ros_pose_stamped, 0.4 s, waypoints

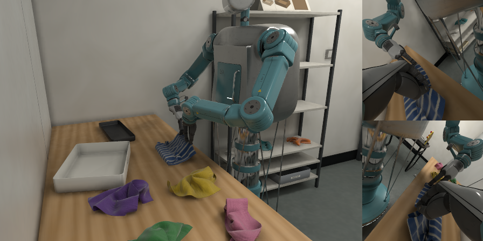R 297 -140 74, -2 2 -100, 6 100 2, 0, tips 15 47 121, 22 53 125, 4 55 124. L 312 0 75, -3 -2 -100, 16 99 -3, 0, tips 16 -45 122, 22 -58 125, 4 -54 123. Base. Camera 800 1097 532, -36 -89 -29, -92 38 -2
right_pose: {position: {x: 0.2970, y: -0.1396, z: 0.0737}, orientation: {x: -0.031, y: -0.999, z: -0.009, w: 0.011}}
right_gripper: {position: 0.0000}
right_thumb: {thumb_x: 0.0153, thumb_y: 0.0471, thumb_z: 0.1212}
right_index: {index_x: 0.0216, index_y: 0.0535, index_z: 0.1246}
right_middle: {middle_x: 0.0036, middle_y: 0.0545, middle_z: 0.1240}
left_pose: {position: {x: 0.3124, y: -0.0001, z: 0.0747}, orientation: {x: -0.079, y: -0.997, z: 0.012, w: 0.013}}
left_gripper: {position: 0.0000}
left_thumb: {thumb_x: 0.0162, thumb_y: -0.0446, thumb_z: 0.1219}
left_index: {index_x: 0.0219, index_y: -0.0576, index_z: 0.1250}
left_middle: {middle_x: 0.0036, middle_y: -0.0541, middle_z: 0.1234}
base: {forward: 0.0000, left: 0.0000, turn_left: 0.000}

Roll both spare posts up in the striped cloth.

right_pose: {position: {x: 0.3207, y: -0.1410, z: 0.0960}, orientation: {x: -0.036, y: -0.999, z: 0.001, w: 0.028}}
right_thumb: {thumb_x: 0.0180, thumb_y: 0.0628, thumb_z: 0.1137}
right_index: {index_x: 0.0198, index_y: 0.0396, index_z: 0.1182}
right_middle: {middle_x: 0.0049, middle_y: 0.0500, middle_z: 0.1213}
left_pose: {position: {x: 0.3362, y: -0.0018, z: 0.0976}, orientation: {x: -0.071, y: -0.997, z: 0.003, w: 0.028}}
left_thumb: {thumb_x: 0.0181, thumb_y: -0.0623, thumb_z: 0.1137}
left_index: {index_x: 0.0203, index_y: -0.0421, index_z: 0.1186}
left_middle: {middle_x: 0.0040, middle_y: -0.0494, middle_z: 0.1211}
base: {forward: -0.0004, left: 0.0003, turn_left: 0.000}
